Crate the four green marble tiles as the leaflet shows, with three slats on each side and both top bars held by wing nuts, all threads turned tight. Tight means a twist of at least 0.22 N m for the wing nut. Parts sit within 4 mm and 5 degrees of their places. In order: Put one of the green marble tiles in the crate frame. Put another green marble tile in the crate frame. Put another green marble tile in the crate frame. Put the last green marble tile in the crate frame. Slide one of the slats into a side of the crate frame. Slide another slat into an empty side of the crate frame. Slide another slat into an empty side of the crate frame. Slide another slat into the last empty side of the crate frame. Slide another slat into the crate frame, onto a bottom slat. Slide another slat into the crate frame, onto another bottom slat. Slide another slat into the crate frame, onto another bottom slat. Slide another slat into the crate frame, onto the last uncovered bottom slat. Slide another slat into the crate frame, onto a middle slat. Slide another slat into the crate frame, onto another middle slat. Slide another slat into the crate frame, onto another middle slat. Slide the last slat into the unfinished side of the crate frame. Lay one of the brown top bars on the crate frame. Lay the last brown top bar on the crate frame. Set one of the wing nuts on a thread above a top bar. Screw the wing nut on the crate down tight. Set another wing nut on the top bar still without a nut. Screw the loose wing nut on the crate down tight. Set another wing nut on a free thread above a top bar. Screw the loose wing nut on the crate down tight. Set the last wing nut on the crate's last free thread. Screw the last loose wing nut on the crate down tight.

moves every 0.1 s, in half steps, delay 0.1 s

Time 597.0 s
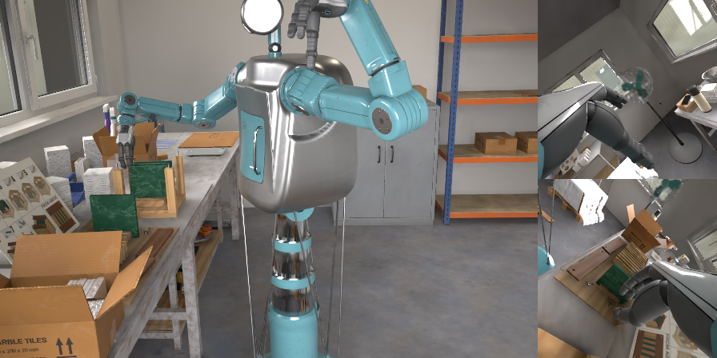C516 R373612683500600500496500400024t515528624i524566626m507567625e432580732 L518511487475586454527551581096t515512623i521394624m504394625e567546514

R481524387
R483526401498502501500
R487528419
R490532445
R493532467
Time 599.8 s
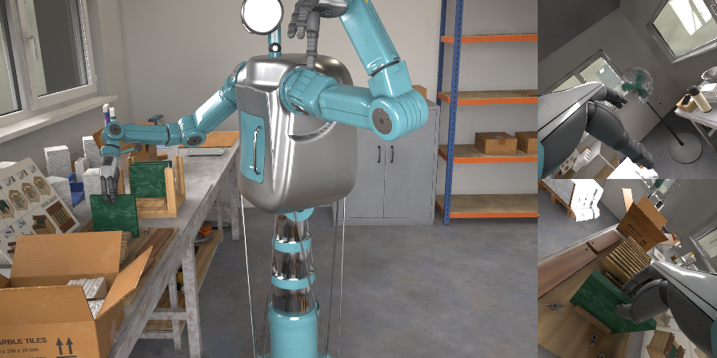C516 R368631655500600500494500400010t515534624i524559625m506559625e427588714 L518511487475586455527551581096t515512623i521394624m504394625e567546514

hold
Rt503529487
R500498500
R500492500
R500486500
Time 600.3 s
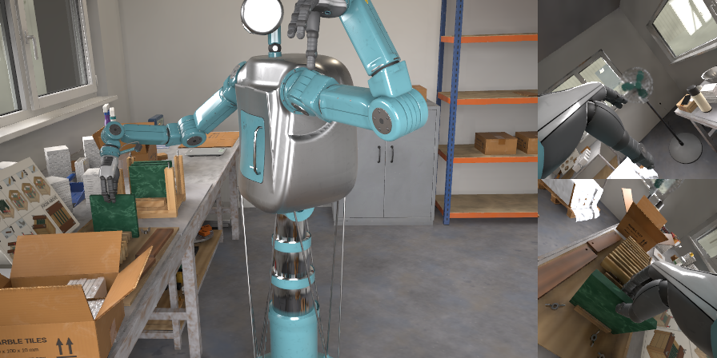C516 R368631655500600500494500400009t515535624i523559626m507559625e427588714 L518511487475586455527551581096t515512623i521394624m504394625e567546514

R500470500
R501452502
R503434510
R505416519
R507404535
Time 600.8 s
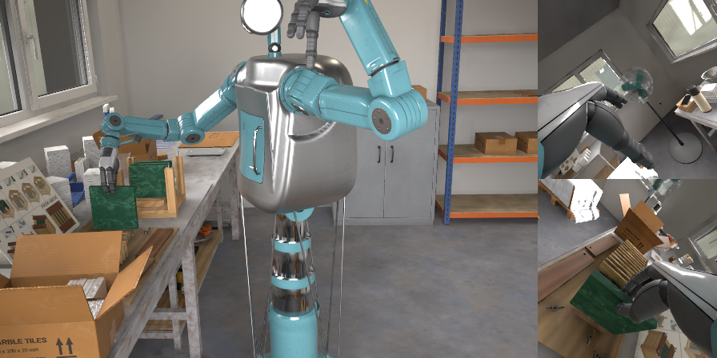C516 R368619657500600500494500400009t515535624i523559626m507559625e426585717 L518510487475586455528551581096t515512623i521394624m504394625e567546514

R509402551500498500500
R514404569
R517402582500496500500
R520406594
R520414600500496500500
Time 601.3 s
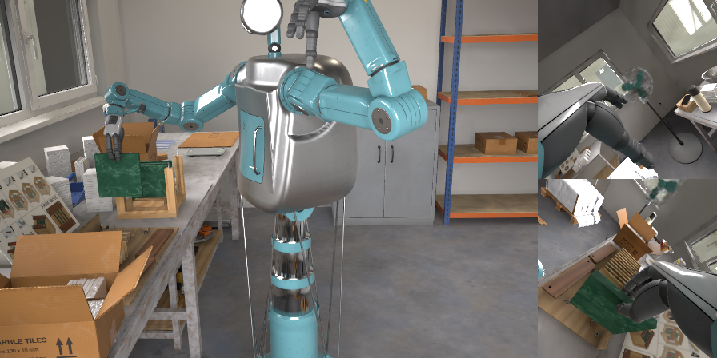C516 R372595676499600500496500400009t515535624i523559626m507559625e427575730 L518510487475586455528551581096t515512623i521394624m504394625e567546514

R521424606
R523434612499496498500
R524454616e542442568
R523476614e550446565
R522506602502498499500
